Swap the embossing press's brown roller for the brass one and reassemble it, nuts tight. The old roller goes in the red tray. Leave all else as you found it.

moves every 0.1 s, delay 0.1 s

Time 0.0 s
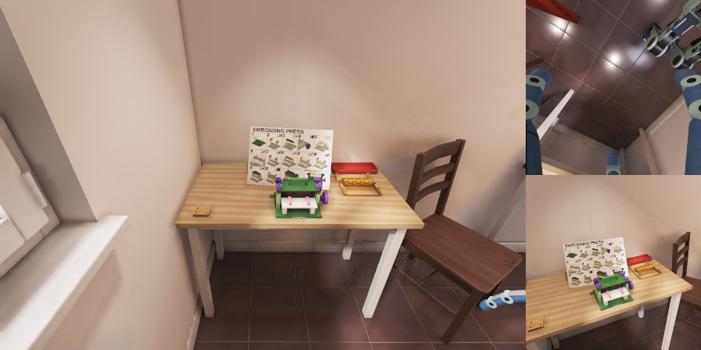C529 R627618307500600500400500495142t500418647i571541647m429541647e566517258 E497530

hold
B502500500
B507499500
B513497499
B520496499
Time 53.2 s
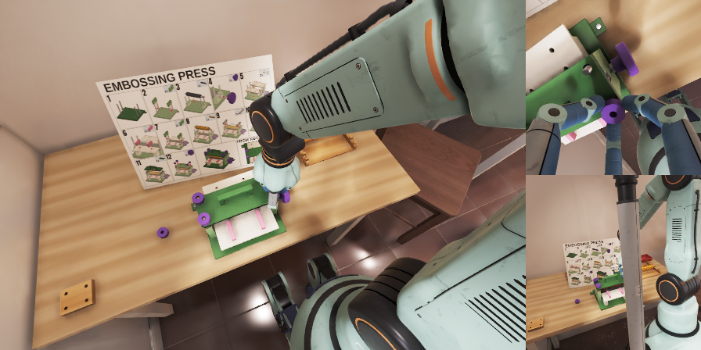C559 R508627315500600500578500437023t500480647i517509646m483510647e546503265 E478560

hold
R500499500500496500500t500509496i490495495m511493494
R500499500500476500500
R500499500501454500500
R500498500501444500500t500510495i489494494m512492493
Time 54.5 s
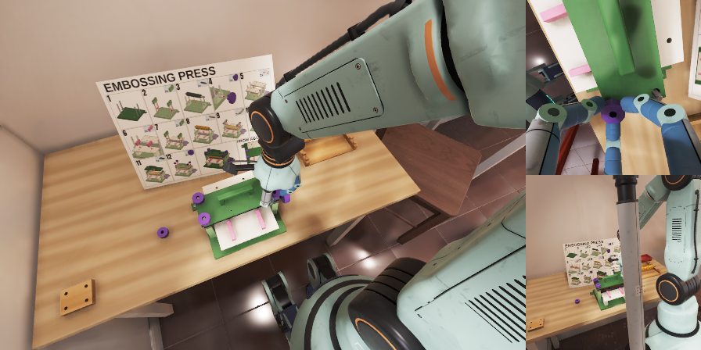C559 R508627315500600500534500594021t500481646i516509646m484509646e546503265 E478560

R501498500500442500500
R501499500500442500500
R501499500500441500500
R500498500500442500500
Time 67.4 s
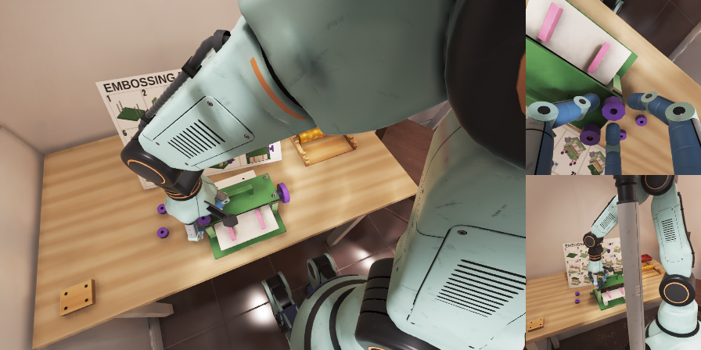C559 R468626300500600500406500465036t500474646i523513646m477513646e530507274 E478560

R499503500500554500500t500504499i494496498m507496498
R500502500500534501500t500504500i496498500m504498500
R501501500500512500500
Rt500503501i498499501m502499501
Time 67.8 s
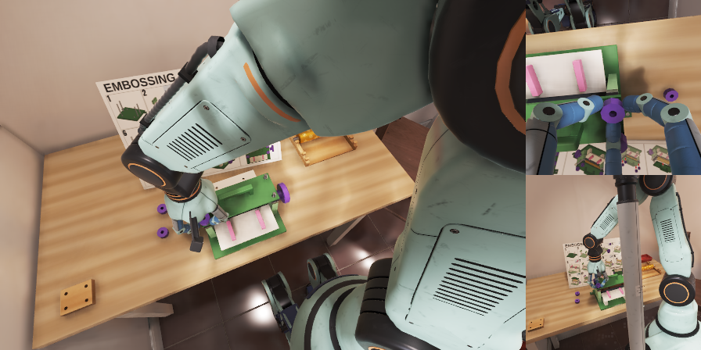C559 R468627300500600501403500526025t500479646i518510646m483510646e529507275 E478560

Rt500501500i497498499m503498499
Rt500504498i492496496m507495496
Rt500507496i489494494m511493494
R500500500500496500500
R500500500500476500500m510495495
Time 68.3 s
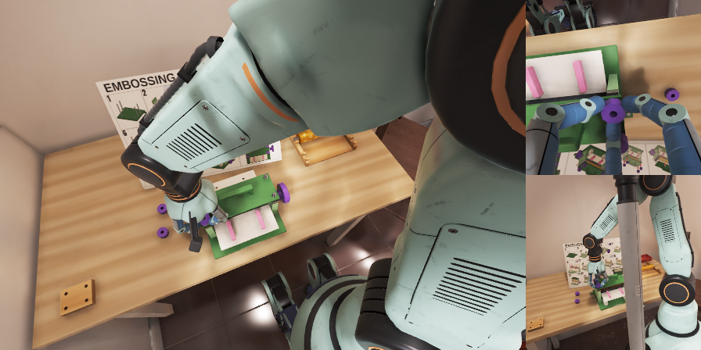C559 R468627300500600500403500526022t500480646i517509646m484509646e529507275 E478560

R500499500500453500500
R500499500500443500500t500507497m511495495
R500500500500441500500t500508497i488493494m512494494
R500499500500441500500t500510496i487492493m514493493
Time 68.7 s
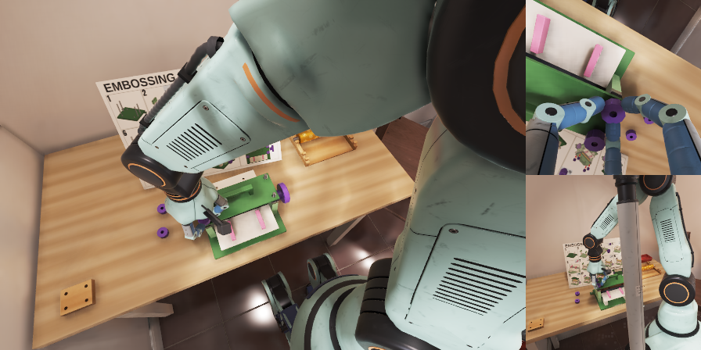C559 R468627300500600500409500459022t500480646i516510646m484509646e529507275 E478560

R500499500500441500500t500510495i486492492m515493492
R500499500500441500500
R500499500500442500500
R500499500500441500500
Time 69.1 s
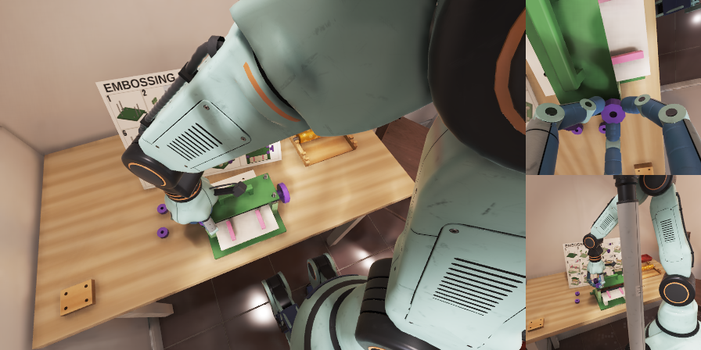C559 R468627300500600500475500403022t500481645i516509645m484509646e529507275 E478560

R500499500500442500500
R500499500500441500500
R500499500500445500500t500507497i490494495m511495494
R500499500500465500500t500502499i496498498m504498498
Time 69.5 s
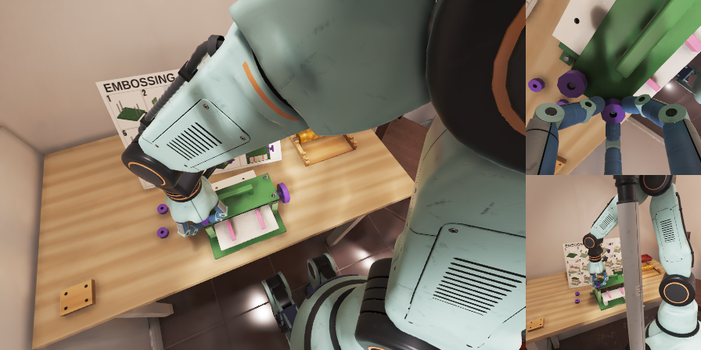C559 R468627300500600500558500419022t500481645i516509645m484509646e529507275 E478560

R500499500500486500500t500499500i501501500m499500500
R500498500t500497500i503501500m497502500
R500498500500505500500t500496500i503502500m497502500
R500497500500526500500
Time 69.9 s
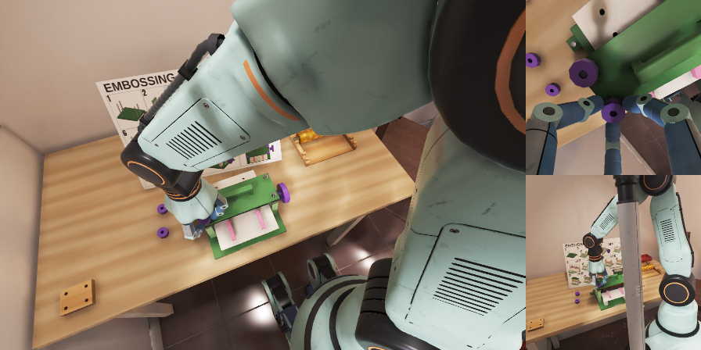C559 R468627300500600500574500433027t500478645i518511646m481510646e529507275 E478560

R500496500500547500500i503502500m497502500
R500497500500556500500t500499501i503501501
R500499500500558500500t500499501m498502501
R500500500500558500500t500498501i502501501
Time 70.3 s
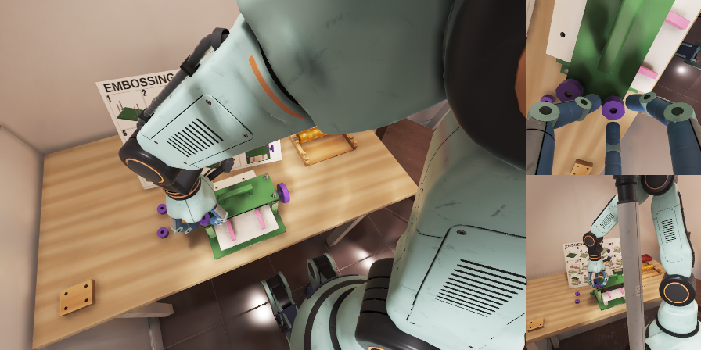C559 R468625300500600500514500401034t500475646i521512646m479512646e530507274 E478560

R500500500500558500500
R500500500500558500500m499500500
R500500500500558500500
R500500500500558500500
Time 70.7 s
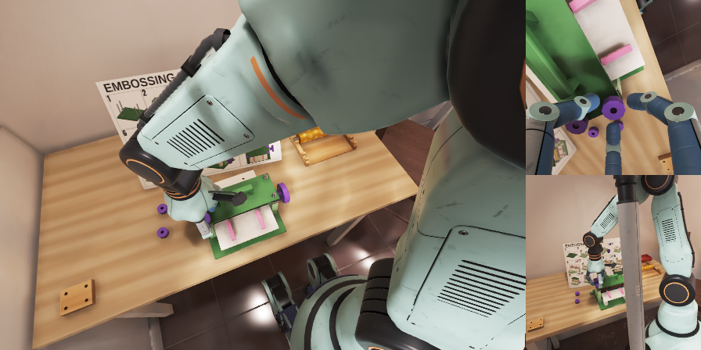C559 R468626300500600500433500426036t500474647i523513647m477513647e530507274 E478560

R500500500500558500500
R500500500499557500500
R500500500499559500500
R500501500500558500500
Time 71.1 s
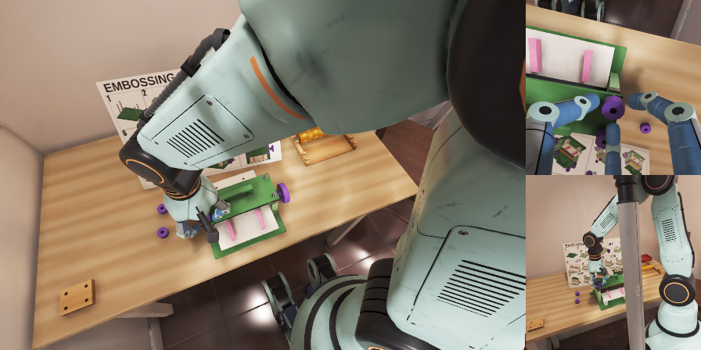C559 R468625300500600500400500505037t500474647i523513647m477513647e530507274 E478560

R500501500500558500500
R500500500500558500500
R500499500500558500500
R500500500500558500500
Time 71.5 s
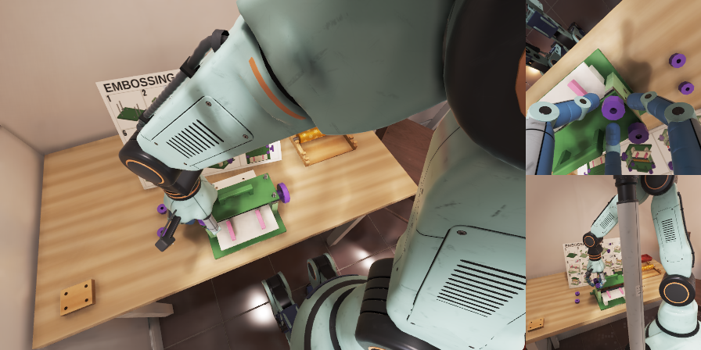C559 R468626300500600500440500580037t500474647i523513647m477513647e530507274 E478560

R500500500500559500500
R501501500499558500500
R501500500499558500500
R500500500500558500500
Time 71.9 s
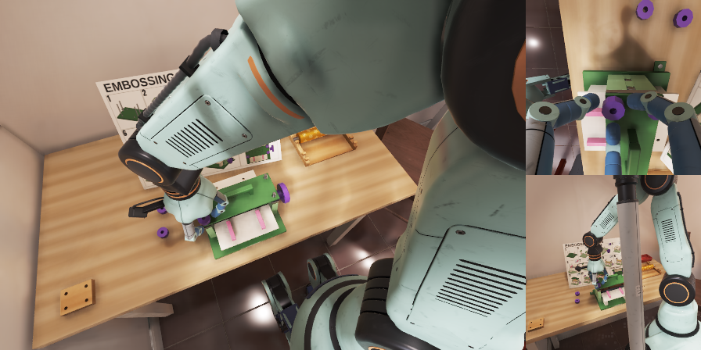C559 R468626300500600500523500597036t500474647i523513647m477513646e530507275 E478560

R500500500500558500500
R500501500500557500500
R500503500500559500500t500506500i495497500m505498500
R500504500500558500500t500510500m509495500
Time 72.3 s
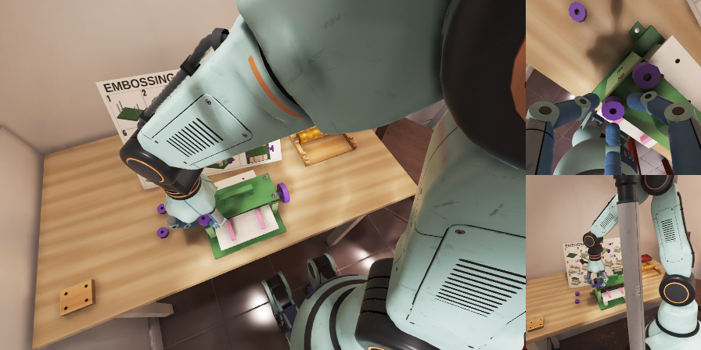C559 R468626300500600500590500544036t500474647i523513647m477513646e530507275 E478560

R500503500500554500500t500505500i495497500m504498500
R500502500500533499500t500503500i495497500m505497500
Rt500502499i498499499m502499499
R500500499500502500500t500507497i493498496m508495496
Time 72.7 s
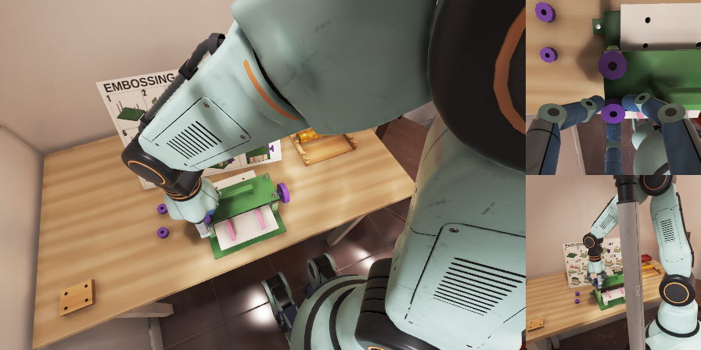C559 R468627300500600500598500482024t500480647i518509647m483510647e529507275 E478560

Rt500512495i487495493m514491492
R500500500t500514494i483493491m516489491
hold
R500500500500496500500m515489491
R500500500500476500500
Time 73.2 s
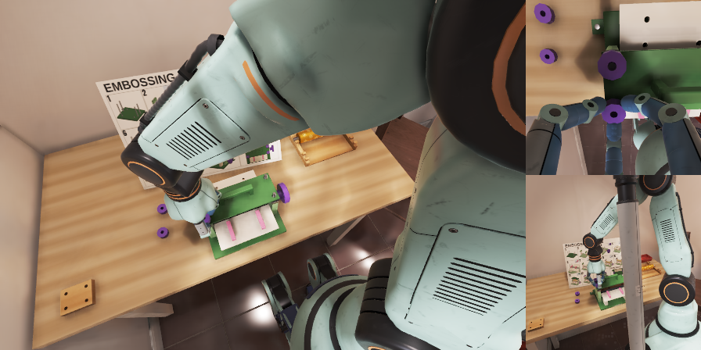C559 R468627300500600500598500482021t500482646i517509646m484510646e529507275 E478560

R500500500500454500500
R501500499500444500500
R501499499500442500500
R501500500500442500500
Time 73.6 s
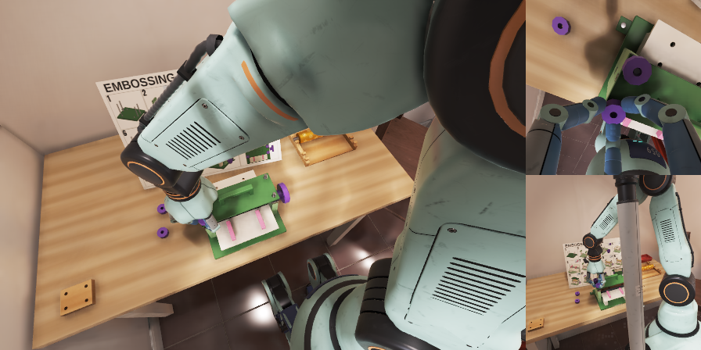C559 R468627300500600500592500539021t500482646i516509646m483509646e529507275 E478560

R501500500500442500500
R501499500500442500500
R501500500500442500500
R501500500500442500500
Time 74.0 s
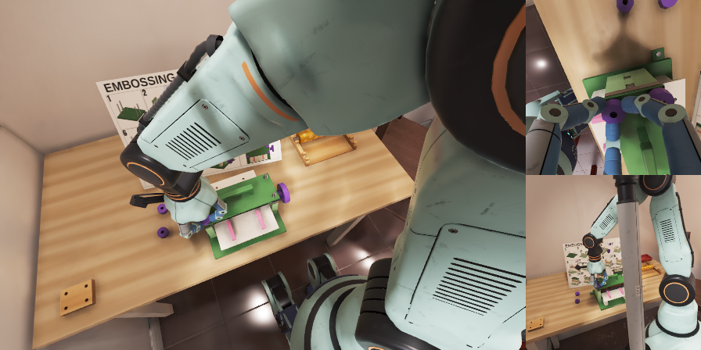C559 R468627300500600500529500596021t500482646i516509646m483509646e529507275 E478560

R500499500500442500500
R500499501500442500500
R500500501500442500500
R500500501500442500500
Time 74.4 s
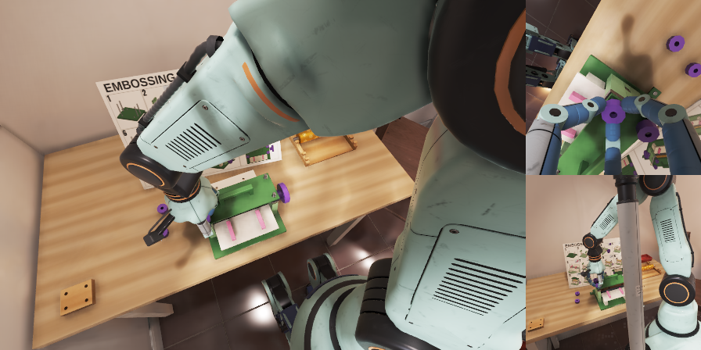C559 R468627300500600500444500583021t500482646i516509646m483509646e529507275 E478560

R500499501500442500500
R500499501500443500500
R500500501500442500500
R499500501500442500500
